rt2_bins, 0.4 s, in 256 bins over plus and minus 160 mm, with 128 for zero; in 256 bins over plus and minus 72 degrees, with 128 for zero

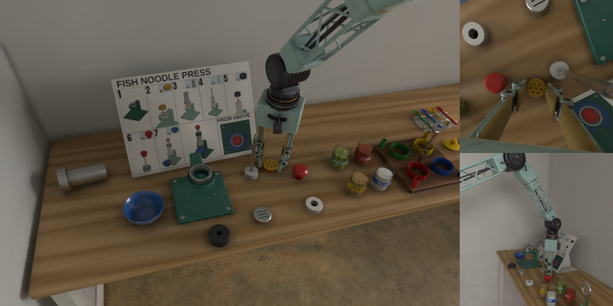R 890 190 32, 0 0 -100, 55 83 0, 49. Camera 214 533 802, 68 -21 -70, -26 -97 3

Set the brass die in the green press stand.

0 128 130 172 128 128 130 203
